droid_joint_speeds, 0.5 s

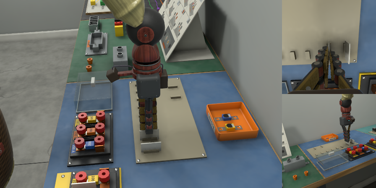R joints -9 24 36 85 1 34 -5, 604 90 52, 0 0 -100, 22 -97 0, 2. Torso joints 302. Camera 696 -511 583, -15 81 -57, 99 15 -4

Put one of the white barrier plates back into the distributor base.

[-0.04, -0.35, 0.04, 0.30, -0.02, -0.05, 0.06, 1.00, 0.000]
